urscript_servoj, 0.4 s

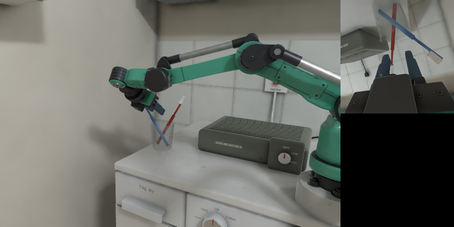R joints -12 67 105 -55 102 -73, 460 -52 131, -4 -83 -56, 98 -13 12, 28. Camera 54 575 287, 48 -85 -22, -87 -50 3
servoj([-0.2045, 1.1608, 1.8374, -0.9645, 1.7783, -1.2788])
rq_move(161)

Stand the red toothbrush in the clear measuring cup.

servoj([-0.2584, 1.1951, 1.7084, -0.9566, 1.8223, -1.2482])
rq_move(22)
